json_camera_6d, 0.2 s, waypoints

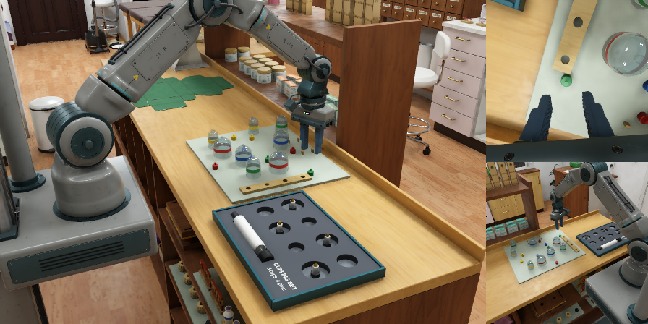R 189 -41 1335, 3 90 44, -72 -29 63, 34. Base. Camera 649, -2 -90 -44
{"arm": {"position": [0.189, -0.041, 1.335], "rotation": [-0.694, 0.334, -0.638, -0.719, -0.287, 0.633], "gripper": 0.034}, "base": [0.000, 0.000, 0.000]}

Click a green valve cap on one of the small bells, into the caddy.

{"arm": {"position": [0.190, -0.007, 1.351], "rotation": [-0.695, 0.332, -0.638, -0.719, -0.287, 0.633], "gripper": 0.034}, "base": [0.000, 0.000, 0.000]}
